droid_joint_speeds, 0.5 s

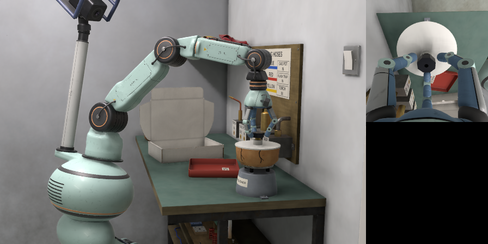R joints 71 35 62 11 79 170, 208 -566 211, 1 -1 -100, -46 89 -1, 48, tips 0 -32 146, 28 16 146, -28 17 147. Torso joints 161. Base. Camera -1019 -1563 477, 66 74 -15, 75 -66 0

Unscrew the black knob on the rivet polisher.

[0.00, 0.00, 0.00, 0.00, 0.00, 0.00, 0.85, 0.000, 0.019, 0.000, -0.017, -0.011, 0.000, 0.017, -0.010, 0.001, 0.000, 0.000, 0.000, 0.000]
